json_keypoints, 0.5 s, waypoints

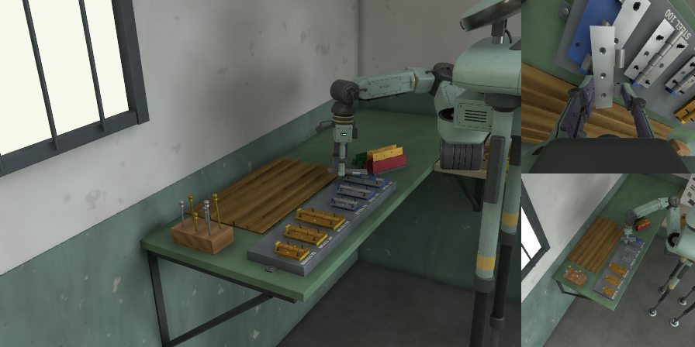R 594 10 83, 1 11 -99, -52 85 9, 44. Base. Camera -169 1510 768, 54 -75 -38, -83 -56 -6
{"arm": {"points": [592.5, -3.3, 202.6, 610.3, -16.6, 80.5, 576.9, 37.4, 86.4]}, "base": [0.0, 0.0, 0.000]}

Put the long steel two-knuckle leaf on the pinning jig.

{"arm": {"points": [552.3, -74.3, 192.8, 552.0, -80.5, 70.0, 552.1, -27.2, 79.2]}, "base": [-0.2, 0.0, 0.000]}
